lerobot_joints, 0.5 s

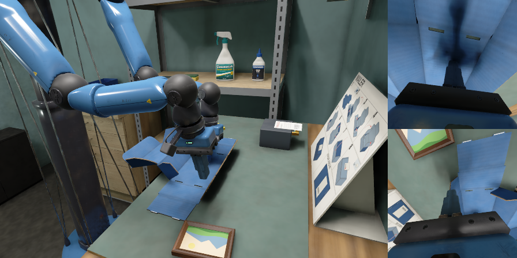R joints -10 32 67 7 -90 -86, 642 -87 979, 13 16 -98, -98 -11 -15, 0. L joints -11 21 72 9 -90 -72, 556 88 906, 2 -17 -99, 99 11 0, 0. Torso joints 808. Base. Camera 899 -533 1320, -49 78 -39, 86 51 -5
{"right_j1.pos": -10.0, "right_j2.pos": 32.0, "right_j3.pos": 66.9, "right_j4.pos": 7.4, "right_j5.pos": -89.8, "right_j6.pos": -86.2, "right_grip.pos": 0, "left_j1.pos": -10.8, "left_j2.pos": 20.7, "left_j3.pos": 72.2, "left_j4.pos": 9.2, "left_j5.pos": -89.9, "left_j6.pos": -72.5, "left_grip.pos": 0, "t1.pos": 807.6, "forward.pos": 0.0, "left.pos": 0.0, "turn_left.pos": 0.0}

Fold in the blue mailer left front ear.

{"right_j1.pos": -10.2, "right_j2.pos": 34.4, "right_j3.pos": 54.2, "right_j4.pos": 7.5, "right_j5.pos": -81.1, "right_j6.pos": -87.3, "right_grip.pos": 0, "left_j1.pos": -10.7, "left_j2.pos": 20.9, "left_j3.pos": 70.5, "left_j4.pos": 9.5, "left_j5.pos": -88.5, "left_j6.pos": -72.7, "left_grip.pos": 0, "t1.pos": 806.9, "forward.pos": 0.0, "left.pos": 0.1, "turn_left.pos": 0.0}
